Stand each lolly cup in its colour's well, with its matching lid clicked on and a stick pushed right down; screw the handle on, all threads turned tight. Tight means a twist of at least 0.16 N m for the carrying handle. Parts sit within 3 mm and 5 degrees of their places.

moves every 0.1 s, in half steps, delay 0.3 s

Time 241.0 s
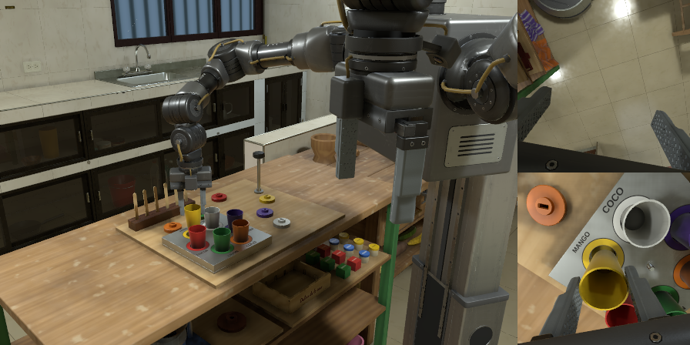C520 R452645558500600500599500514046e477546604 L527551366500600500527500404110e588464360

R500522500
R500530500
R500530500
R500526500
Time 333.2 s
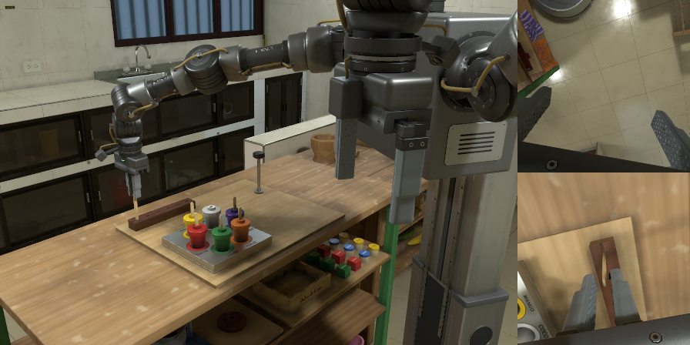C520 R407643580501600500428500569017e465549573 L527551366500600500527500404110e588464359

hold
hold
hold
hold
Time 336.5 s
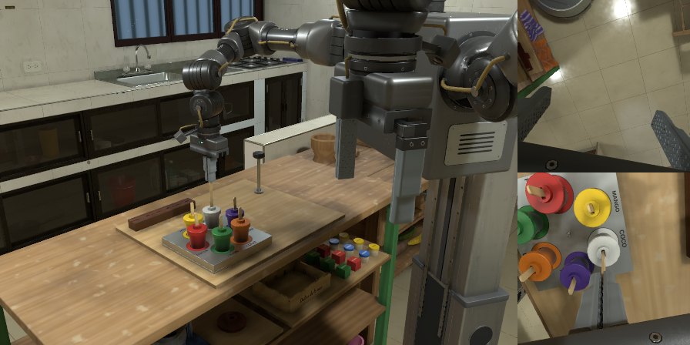C520 R464625570501600501428500570002e488530619 L527551366500600500527500404110e588464359

R499566501
R500544500
R500522500500500500512
R501508499
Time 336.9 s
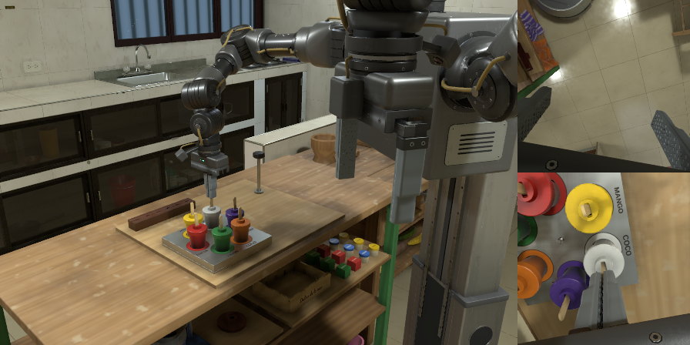C520 R464638570501600501428500570002e486537616 L527551366500600500527500404110e588464359

hold
hold
hold
hold
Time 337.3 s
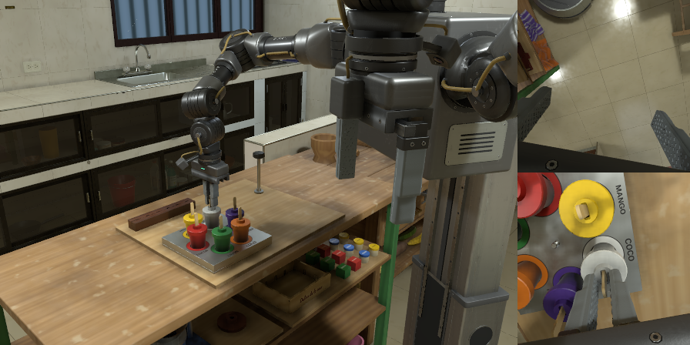C520 R465644570501600501428500570014e485540615 L527551366500600500527500404110e588464359

hold
R501470501
R503444506500500500505
R511440526
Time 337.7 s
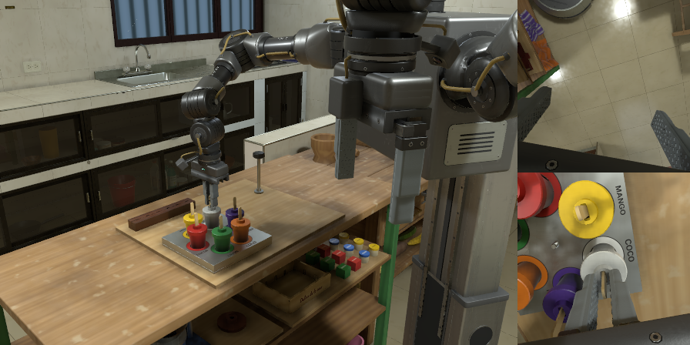C520 R464644570501600501428500570014e485540615 L527551366500600500527500404110e588464359

R525456554500498500514
R536470585500496500500
R543478604500494500508
R550482613500494500500
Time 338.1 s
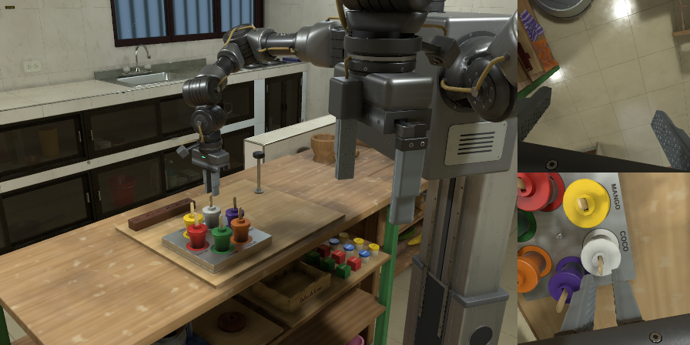C520 R466635573501600501428500569026e488536618 L527551366500600500527500404110e588464359

R550484613500494500509
R550484611500494500500
R549484612500494500508
R547486611500496500500
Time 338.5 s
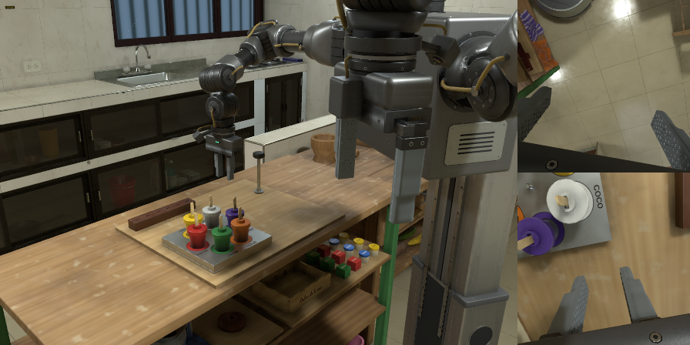C520 R473631591501600501426500567036e506534633 L527551367500600500527500404110e588464359

R547486611500496500500e607508529
R550486611500494500500e599508523
R549486609500494500500e588492518
R547486611500494500500e573478512
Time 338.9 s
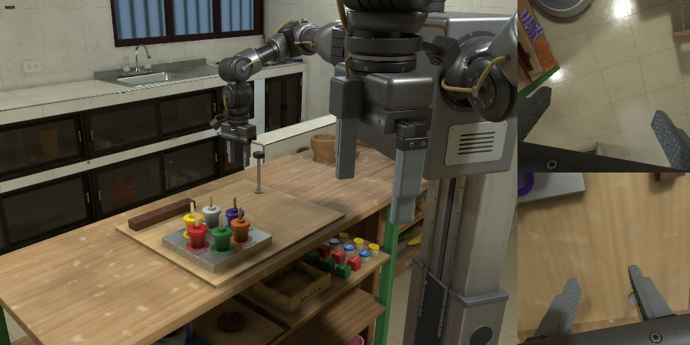C520 R484627616500600500423500564053e529534643 L527551366500600500527500404110e588464359

R546490606500496500503e562472506
R539500591501496501500e544474502
R529508567
R514508537
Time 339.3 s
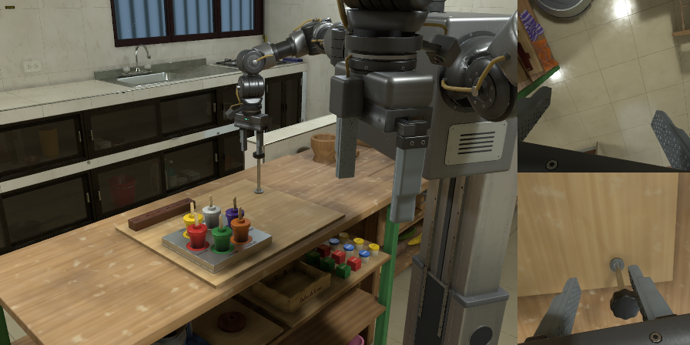C520 R494625638500600500421500561053e547533646 L527551367500600500527500404110e588464359

R503504514
R499502501
hold
R501500499
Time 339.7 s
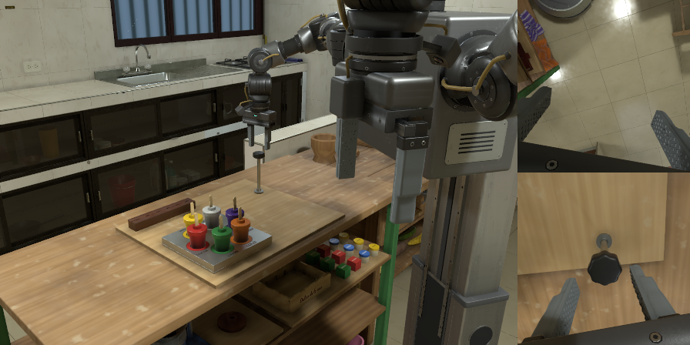C520 R499626650500600500420500560056e554529647 L527551367500600500527500404110e588464359

hold
hold
hold
hold
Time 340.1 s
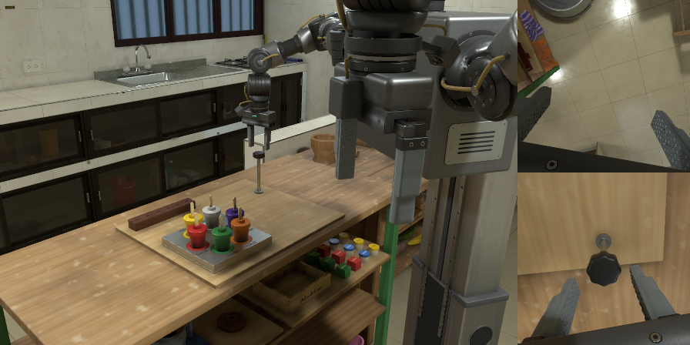C520 R499626650500600500420500560056e553529647 L527551366500600500527500404110e588464359

R499534499
R499566499
R499574501499498499500
R499556501499498499475
R499532499500500500500
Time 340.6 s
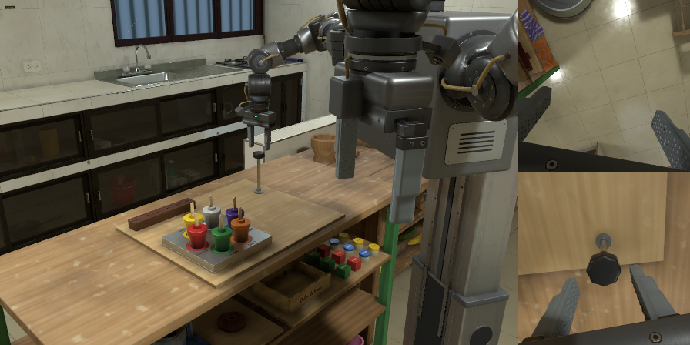C520 R499628650500600500420500560056e553529647 L527551366500600500527500404110e588464359

R500514497
R501502499
hold
hold
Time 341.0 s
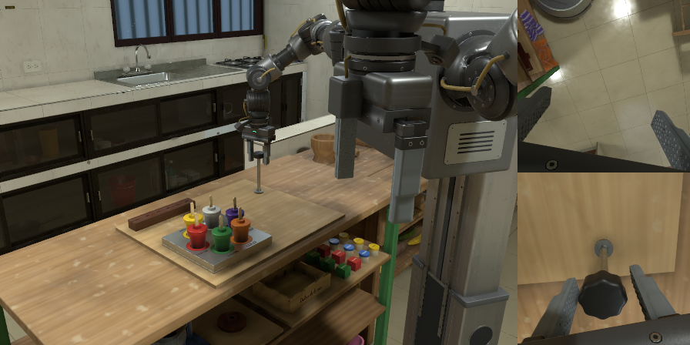C520 R499640650501600500419501559051e546531646 L526551367500600500527500404110e588464359

hold
R500500500500500500490
hold
hold
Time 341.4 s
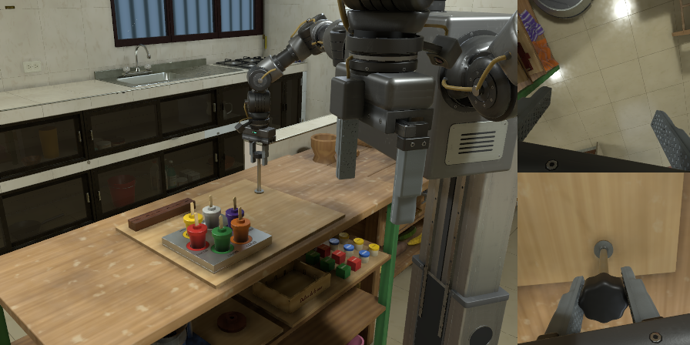C520 R499640649500600500420500560039e546531646 L527551366500600500527500404110e588464359

R497472491500494500500e517500500
R493448479500488500500e525496503
R482436448500480500500e516494499
R474442419500474500500e493496499
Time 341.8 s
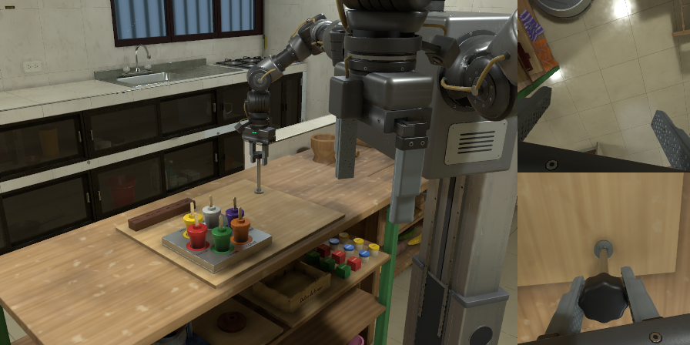C520 R499640649500600500420500560039e546531646 L527551366500600500527500404110e588464359

R465454399499468499500e470502498
R464466392499468499500
R463474391499468499500
R461476389500468500500
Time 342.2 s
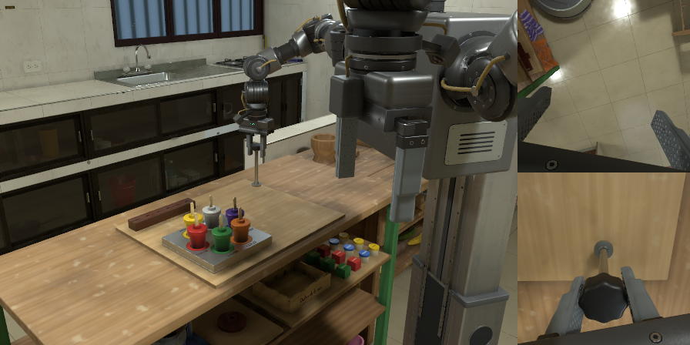C520 R497631643500600500414500551039e549530647 L527551367500600500527500404110e588464359

R463476391500468500500
R464476389500470500500
R465474388500470500500
R464476387500468500500
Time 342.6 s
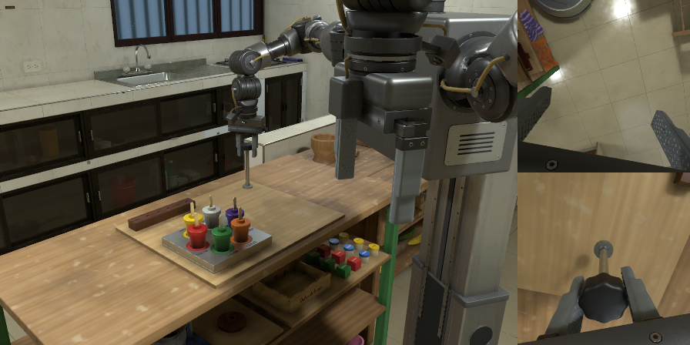C520 R488623619500600500404500529039e538531645 L527551366500600500527500404110e588464360

R464478387499468499500
R465482388499468499500e393498446
R467486387499470499500e390482434 Le499500499
R470490387500470500500e392470424
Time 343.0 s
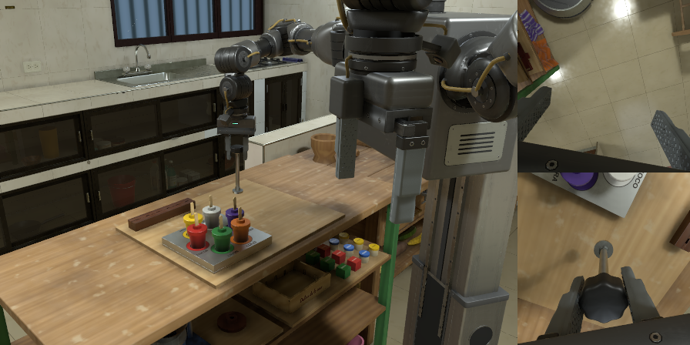C520 R481619597500600501400500507039e519533640 L527551367500600500527500404110e588464360

R473494387500468500500e395460413
R474502388500468500500e400458405
R478524407500470500500e419480412
R484548429500474500500e440512427
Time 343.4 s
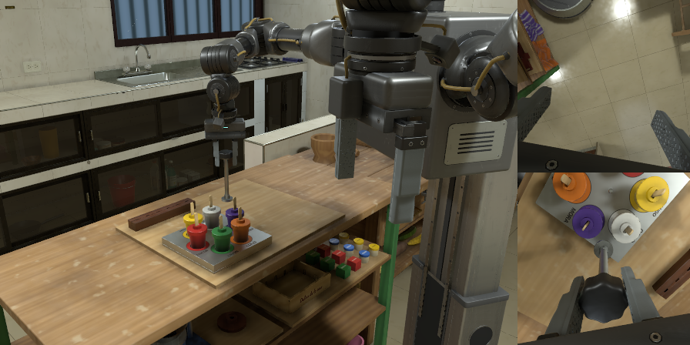C520 R474616575500600500401501486039e497531627 L527551367500600500527500404110e588464359

R490562459499480501500e465534456
R496562484499486501500e482532479
R500540500e496522496
R501516501
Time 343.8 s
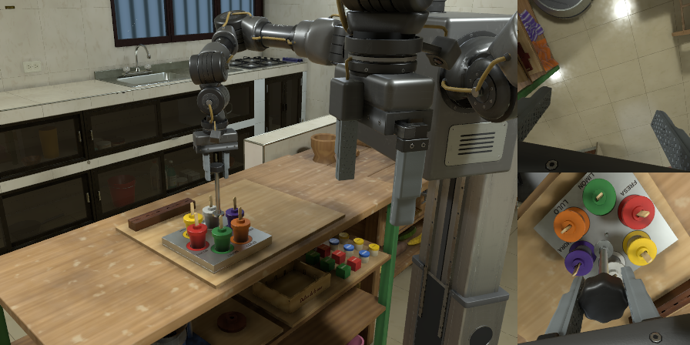C520 R470620556500600501406501466039e480527609 L527551366500600500527500404110e588464359

hold
hold
R500498500
hold
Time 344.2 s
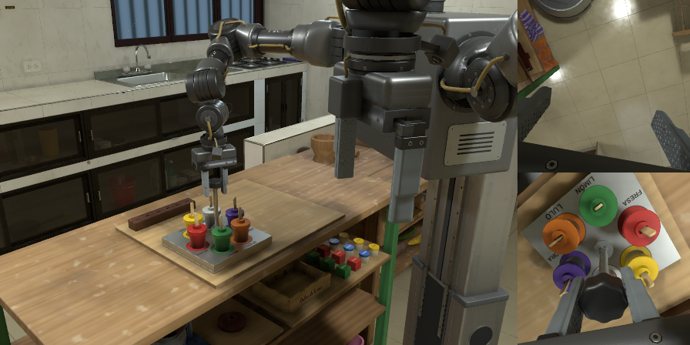C520 R469629554500600500408500460039e478532606 L527551367500600500527500404110e588464359

R500502503499500499500
R501506501
R500508500
R500510500
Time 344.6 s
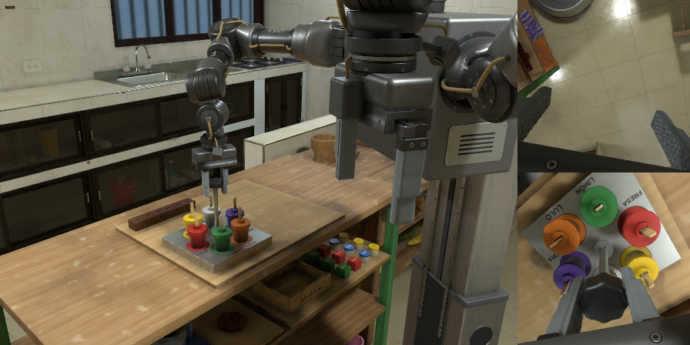C520 R469629553500600501408500460039e478532606 L527551366500600500527500404110e588464359

R500512500
R501512499
R500512500
R500510500
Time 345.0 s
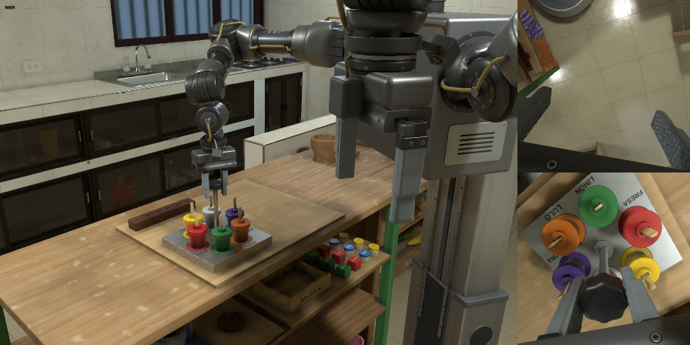C520 R469630554500600500408500460039e478533606 L527551367500600500527500404110e588464359

hold
hold
hold
R500504500500546500500
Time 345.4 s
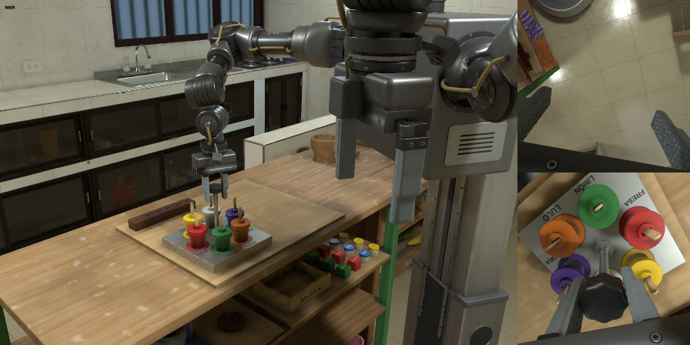C520 R469632554500600500408500460039e478534606 L527551366500600500527500404110e588464359

R500504500500592500500
R500504500500620500500e501506501
R500504500500624500500
R500504500500624500500
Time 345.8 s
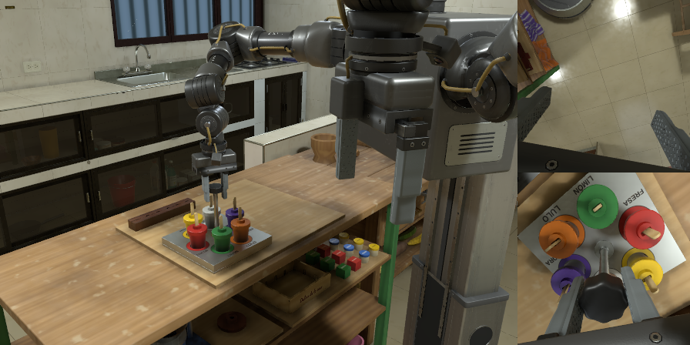C520 R469632554500600500405500468039e478534606 L527551366500600500527500404110e588464359

R500504500500622500500
R500504500500624500500e501506501
R500504500500624500500
R500504500500624500500
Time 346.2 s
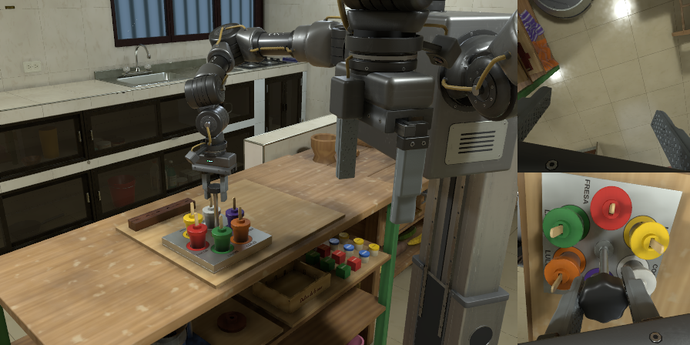C520 R469632554500600500412500548039e478536607 L527551366500600500527500404110e588464359

R500504500500624500500
R500504500500624500500e500504500
R500504500500624500500
R500504500500624500500
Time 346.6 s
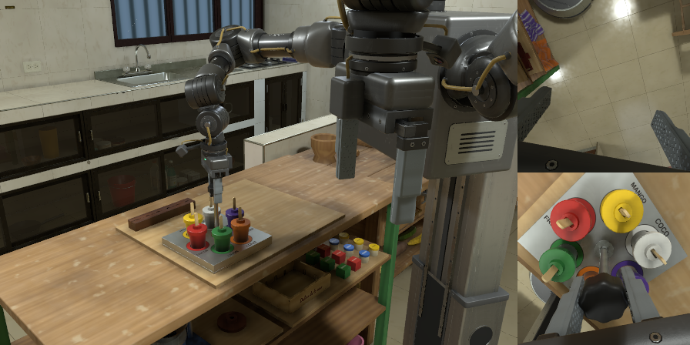C520 R469633553500600500476500597039e479537607 L527551366500600500527500404110e588464359

R500504500500622500500
R500504500500624500500e500506500
R500504500500622500500
R500504500500622500500
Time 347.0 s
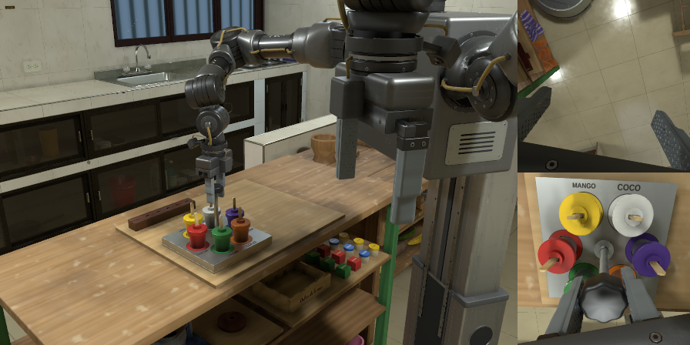C520 R469633553500600500556500583039e479538607 L527551366500600500527500404110e588464359

R500504500500622500500e500504500
R500504500500624500500
R500504500500624500500
R500504500500624500500
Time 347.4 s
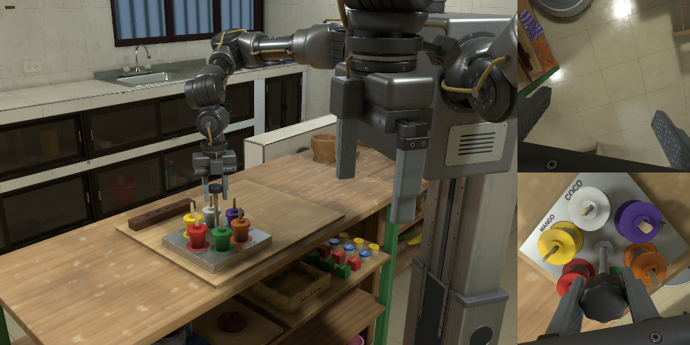C520 R469633553500600500599500513039e479539608 L527551366500600500527500404110e588464359

R500504500500622500500e501506501
R500504500500624500500
R500504500500616500500
R500504500500576500500
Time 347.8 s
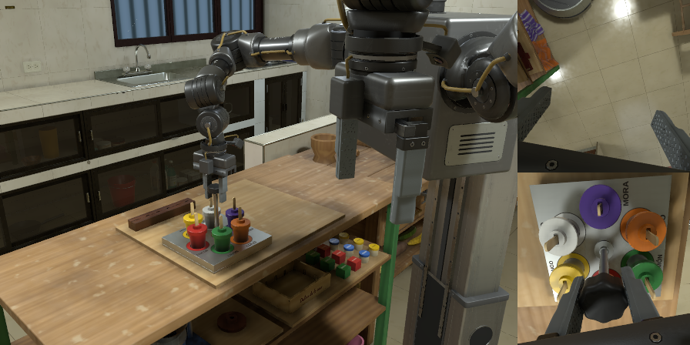C520 R469633553500600500583500444039e479540608 L527551366500600500527500404110e588464359

hold
R500504500500508500500
hold
hold
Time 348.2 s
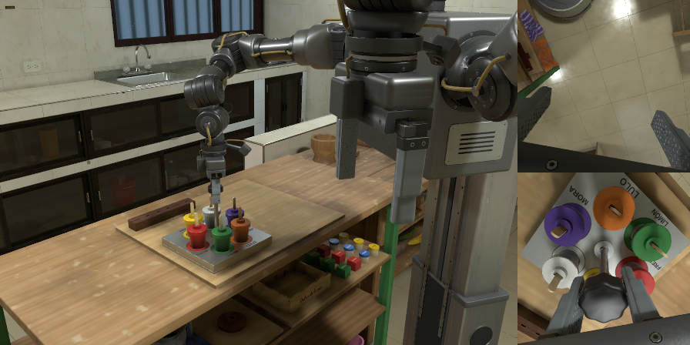C520 R469633554500600500514500401039e480541608 L527551366500600500527500404110e588464359

R500500500 B500500500
hold
hold
hold
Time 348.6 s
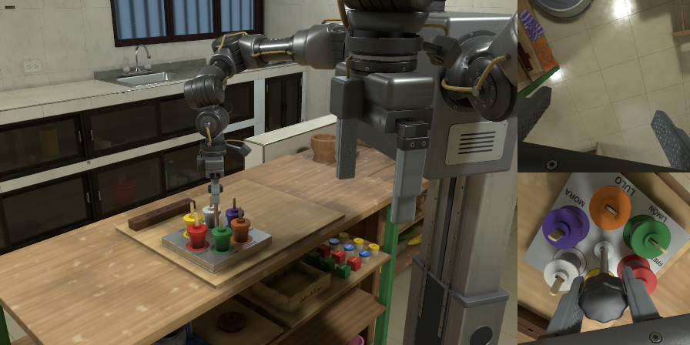C520 R469633554500600500511500401039e480541608 L527551366500600500527500404110e588464359

R500500500500500500510
hold
hold
hold
R500500500500482500500
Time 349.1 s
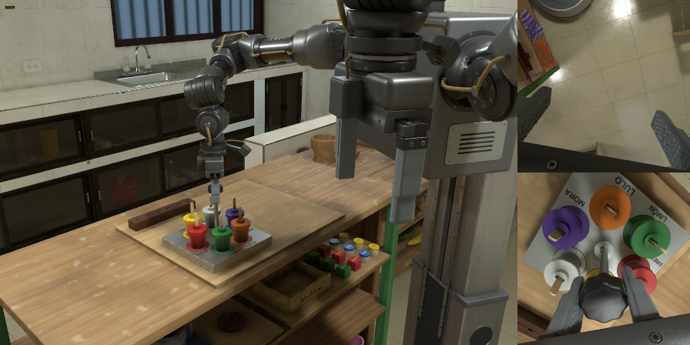C520 R469633554500600500511500401039e480541608 L527551366500600500527500404110e588464359

R500502500500440500500
R500504500500402500500
R500502500500384500500
R500500500500380500500e497492497
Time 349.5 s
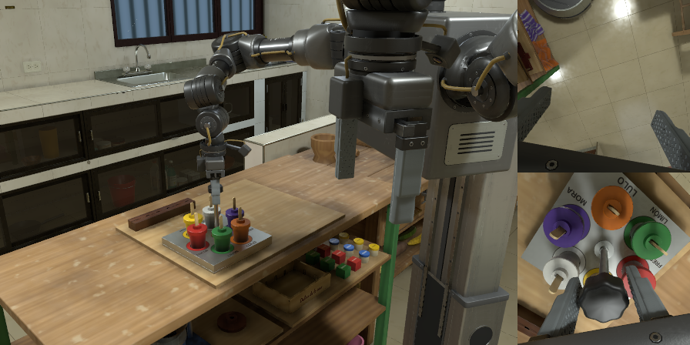C520 R469633554500600500519500402049e480541608 L527551366500600500527500404110e588464359

R500500500500380500500
R500500500500378500500
R500500500500380500500
R501500501500380500500e499492499
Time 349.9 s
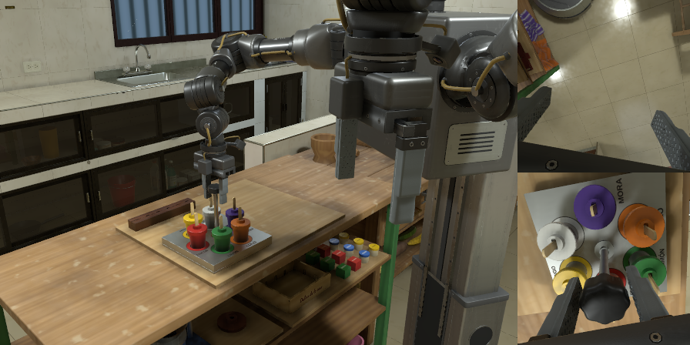C520 R469633554500600500576500435049e480541608 L527551366500600500527500404110e588464359

R501500501500380500500
R500500500500380500500
R500500500500380500500
R500500500500380500500e497492497
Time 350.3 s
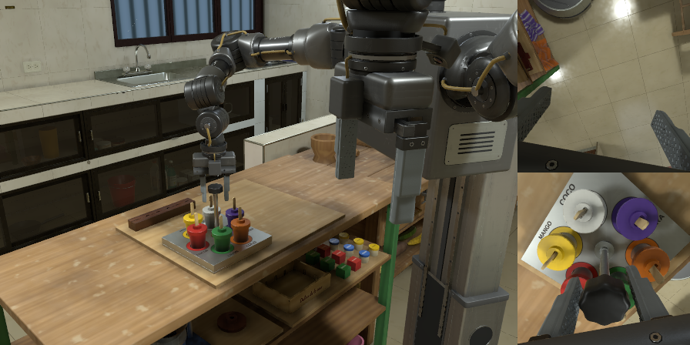C520 R469633554500600500597500523049e479540608 L527551366500600500527500404110e588464359

R500500500500380500500
R500500500500380500500
R501500499500380500500
R500500500500380500500
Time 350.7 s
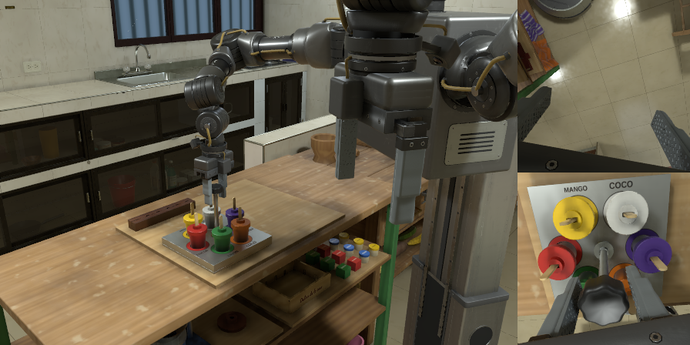C520 R469633554500600500549500587049e479539608 L527551366500600500527500404110e588464359

R500500500500380500500e497492497
R500500500500380500500
R500498500500380500500
R501500501500380500500e499492499
